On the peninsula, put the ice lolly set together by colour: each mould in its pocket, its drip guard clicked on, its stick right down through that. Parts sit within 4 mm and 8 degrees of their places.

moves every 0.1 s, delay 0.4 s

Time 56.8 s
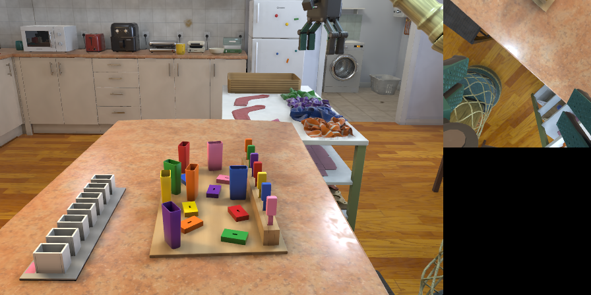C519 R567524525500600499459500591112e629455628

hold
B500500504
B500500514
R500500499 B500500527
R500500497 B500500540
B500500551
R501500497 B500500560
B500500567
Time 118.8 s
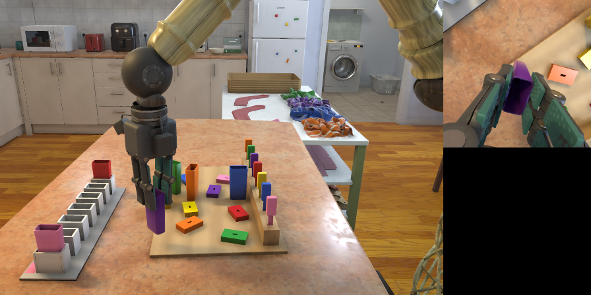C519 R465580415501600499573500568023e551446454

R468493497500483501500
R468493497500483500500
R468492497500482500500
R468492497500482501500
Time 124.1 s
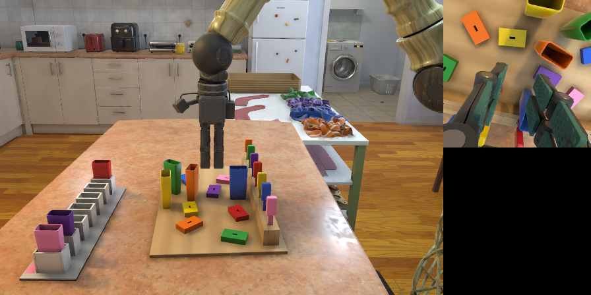C519 R496577458499600499498501600036e564431501

R504500501
hold
hold
hold
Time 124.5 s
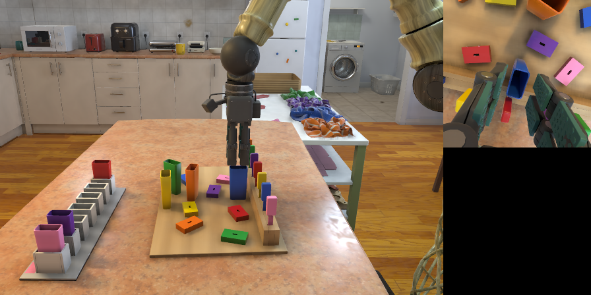C519 R509579466500600499497501600036e572427506

hold
R500510499
R500520499501500500500
R499523500
R499520500
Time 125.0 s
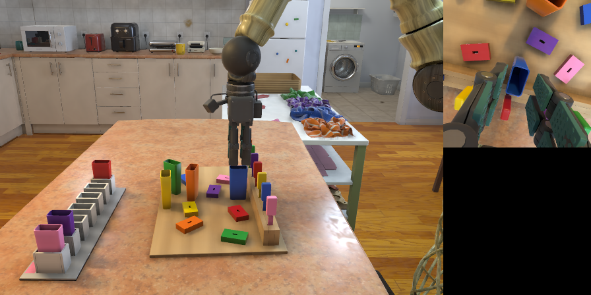C519 R510579466500600499497501600036e573427506

R501511500
hold
hold
R501499499500499500485
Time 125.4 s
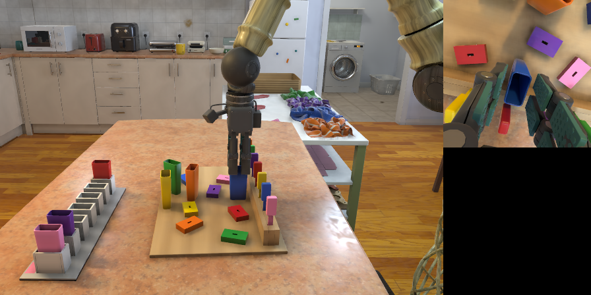C519 R509586466501600500497500600036e568429502

R500500500
R500500500500500500500
hold
hold
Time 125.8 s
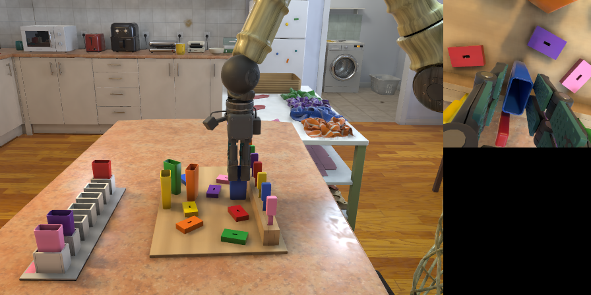C519 R509589466500600500497500600036e565430501

hold
R500486500e509495509
R498471499e519490515
R493458496e524488516
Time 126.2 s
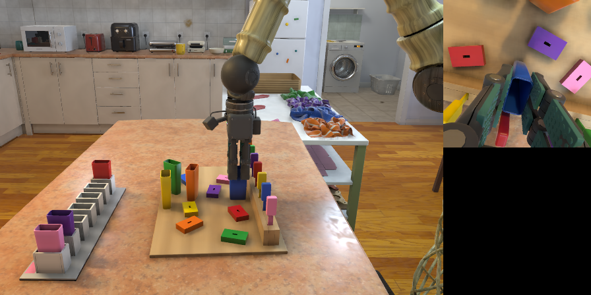C519 R509589466501600500497500600023e565430501

R487453493
R476456488
R466464484500501500500
R458476481e485507493
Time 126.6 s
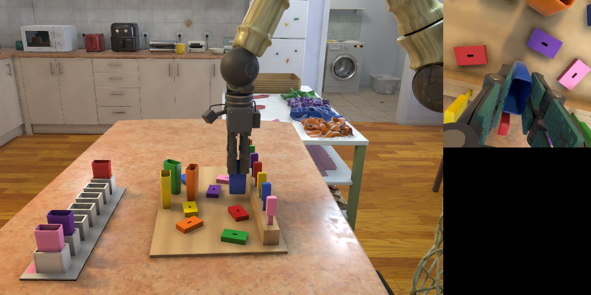C519 R509583466501600500497500600023e570428504

R454487478e474513488
R452497477e468518483
R451504477500501501500e466521480
R451507477
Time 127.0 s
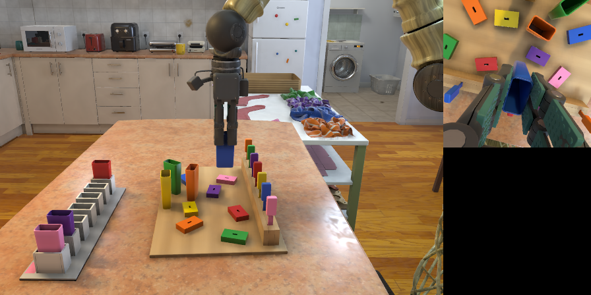C519 R499564461500600500497500600023e575425507

R452507477
R452508477
R451508477499501501500
R451508477e468531479
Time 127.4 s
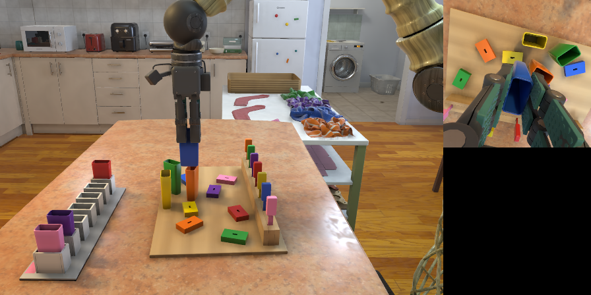C519 R481561453501600500498500600023e562432500

R452508477e468533478
R452508477e470535475
R451508477500501501500e471538473
R453509477e472541473
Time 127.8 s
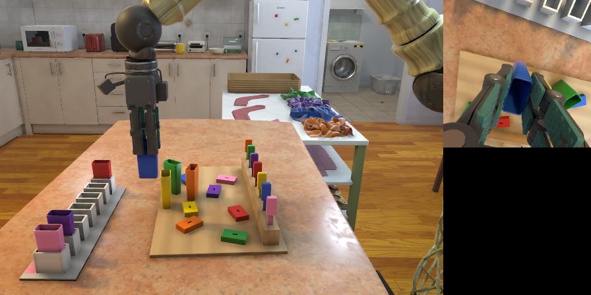C519 R457564441501600500499500600023e548444489

R456511478e475542474
R470516485e482534481
R484518493e489522490
R495511497e495510497
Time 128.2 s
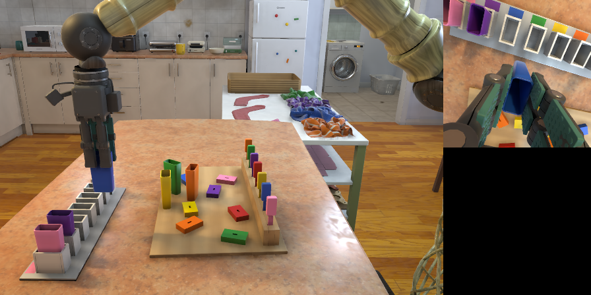C519 R435567431501600500500500600023e534460478

R500503499
R501500500
R501500500500500501500
hold
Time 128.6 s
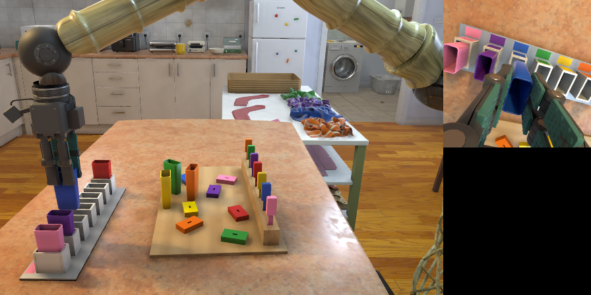C519 R421574424501600500500500600023e526475469

R500499500
R501499500
R505502500
R508505500
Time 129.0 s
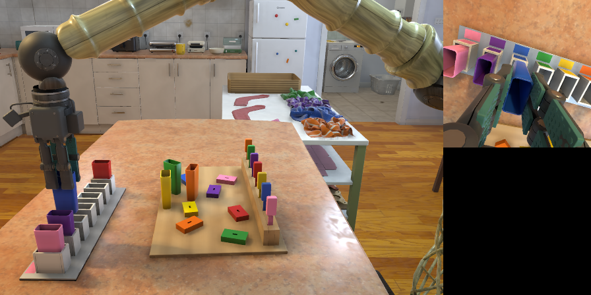C519 R421575424500600500500500600023e525476469

R506508499
R502510499
R501517499
R501522500
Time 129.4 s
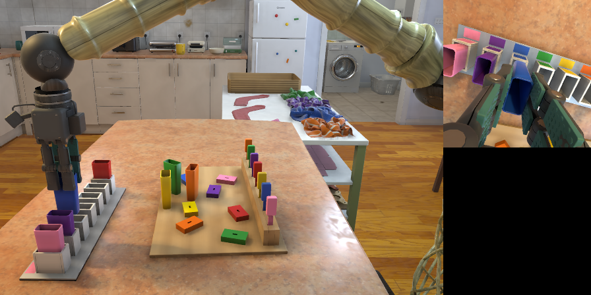C519 R422576424500600500500500600023e526475470

R501524500
R501521500
R500511500
R501503500
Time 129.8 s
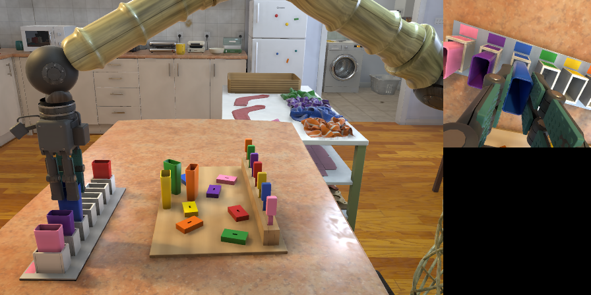C519 R423582424500600500500500600023e525476469

hold
hold
R500500500500500500508
hold
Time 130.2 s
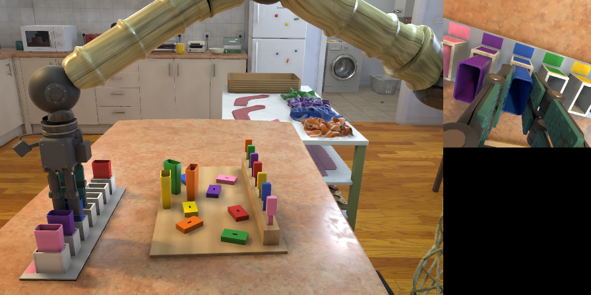C519 R423590424500600500500500600023e523480468

hold
hold
R501496499
R501484499
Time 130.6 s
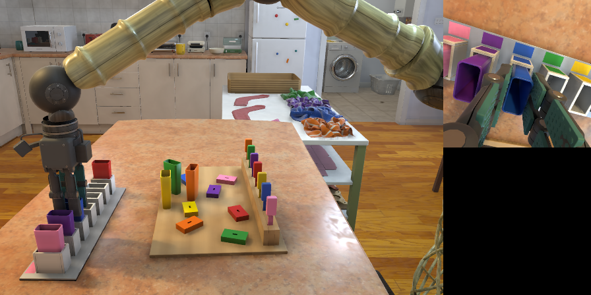C519 R423590424500600499501501600031e523480468

R501471500
R505458504500502500500
R510453509500504500505
R521467522500508500500e518466522
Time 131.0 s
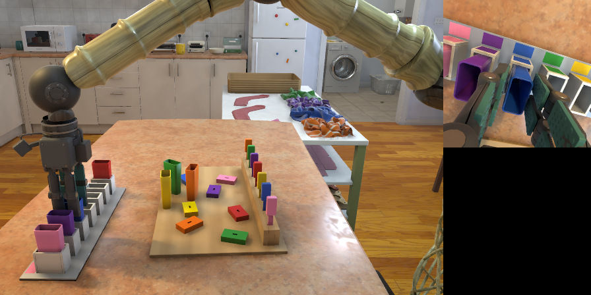C519 R423589424500600499500501600031e523480468

R532486534500512500500
R536500540500514499500
R537506539500514499500
R538509539500514499500
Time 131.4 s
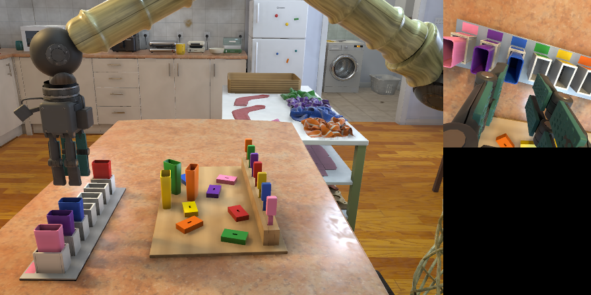C519 R426571427499600499505501600036e528470471

R538508539501514499500e520477522
R537508540501514499500
R537509540500514499500
R536509538501514500500
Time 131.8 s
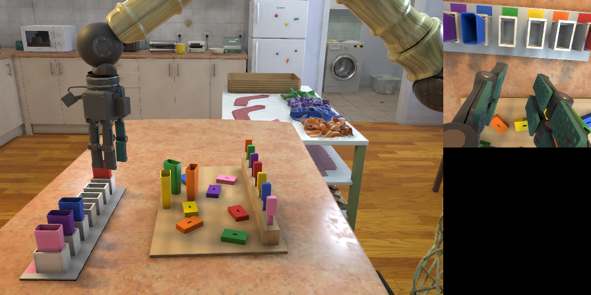C519 R441572445499600499525501597036e537455483

R535508536501513500500
R529506529501511499500
R520504521500508499500
R509503511500504499500e504497506
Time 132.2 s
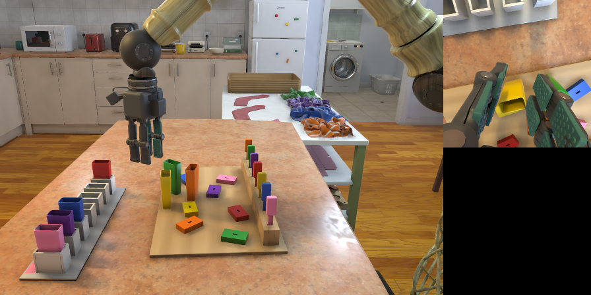C519 R457576463500600499546501589036e547445493

R503501503e500500502
Re500500499
R500499499501500500500
R501501499
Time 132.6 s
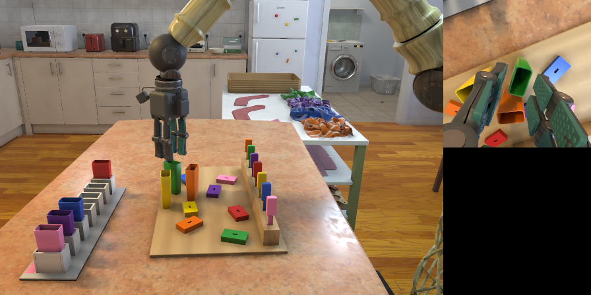C519 R468579473499600499557501582036e554439497

R500510499
R499519499500499500500
R499523499
R500520500
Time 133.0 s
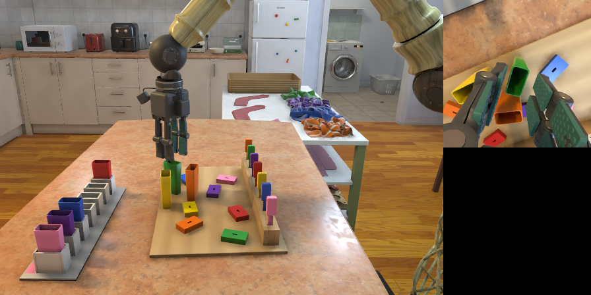C519 R468579474500600500559500581036e554439497

R501511500
hold
hold
R501499500500500500485
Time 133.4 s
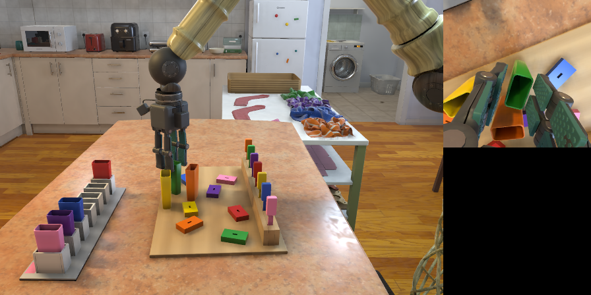C519 R468587474500600500558500582036e550442496

hold
hold
hold
R501499499
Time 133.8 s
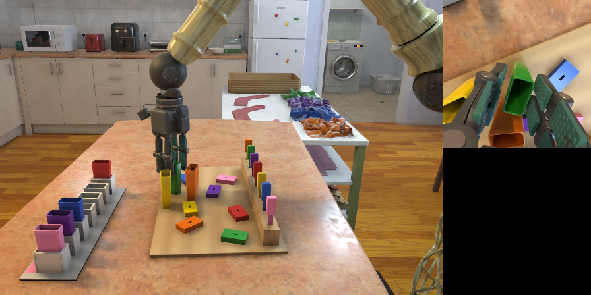C519 R468589474500600500558500582036e548444495

hold
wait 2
R500487500e506494503
R500473500e514488505
R500461499e519483505
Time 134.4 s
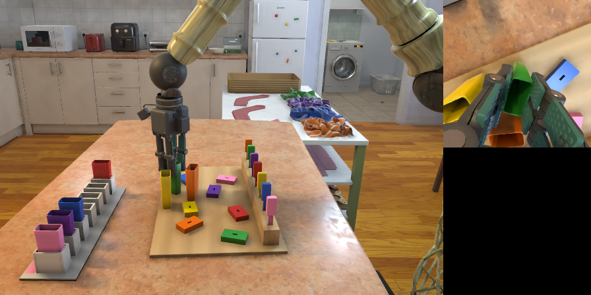C519 R468589474500600500558500582023e548444496

R499455497501499500500e521483504
R490456491501496500500
R480463484500492500500
R469478476500489500500
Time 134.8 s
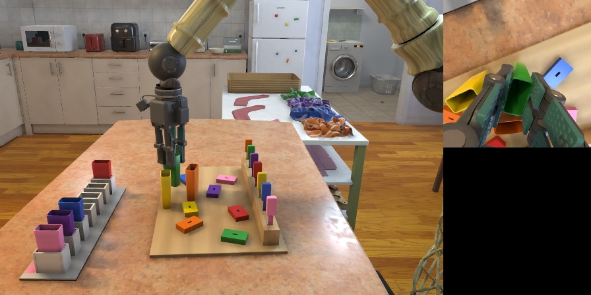C519 R468582474500600500558500582023e551441497

R463491471500487500500
R461500469500486500500
R460503469500485500500e470527490
R461503469499485500500
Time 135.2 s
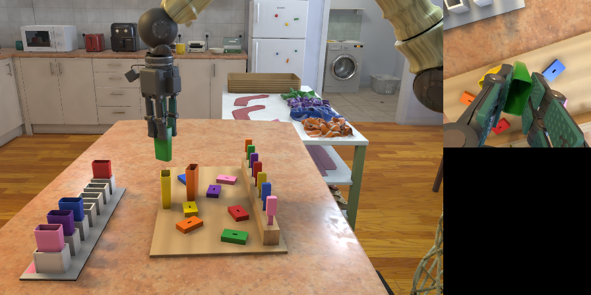C519 R462563469500600500551500586023e557436498

R461503470499485501500
R461504469500485501500
R462506468500486501500
R466513472499487501500
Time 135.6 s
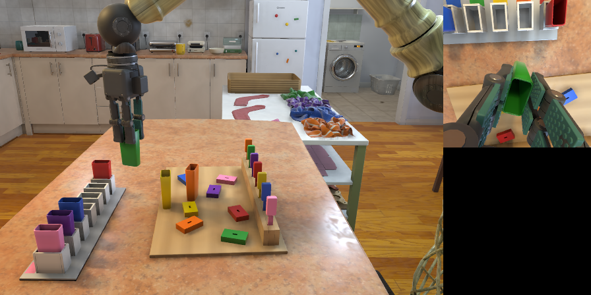C519 R445563456501600500531499595023e546446492

R472521478499489501500
R482524487499494501500
R493522493500497501500
R499513498500499501500
